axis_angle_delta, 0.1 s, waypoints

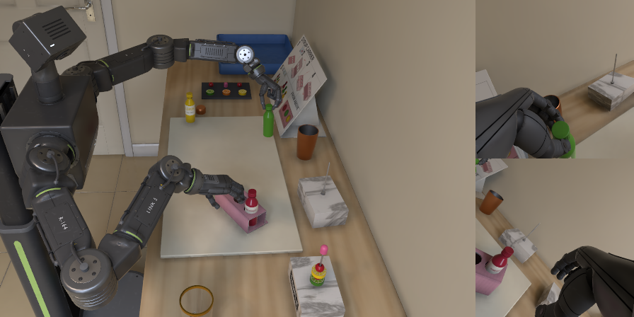R 502 -191 219, 35 4 -94, 92 18 35, 47, tips 12 9 105, 17 69 105, 4 69 105, -11 70 102, -23 72 92. L 689 290 210, -5 -46 -89, -99 10 0, 18, tips 13 -18 104, 20 -49 105, 5 -48 105, -8 -35 48, -18 -35 43. Base. Camera 429 -1020 1009, 9 78 -61, 100 -9 3

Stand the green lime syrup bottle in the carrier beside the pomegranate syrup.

right position: 0.0 -0.1 0.0; rotation: 0.57 0.35 0.74 0.3; gripper: 4.7; thumb: 0.0 0.0 0.0; index: 0.0 0.0 0.0; middle: 0.0 0.0 0.0; ring: 0.0 0.0 0.0; little: 0.0 0.0 0.0
left position: -2.7 -5.6 0.2; gripper: 0.3; thumb: 0.2 -1.7 -0.4; index: -0.1 0.8 -0.3; middle: 0.0 0.8 -0.4; ring: 0.0 0.0 0.0; little: 0.0 0.0 0.0
base: 0.0 0.0 0.0
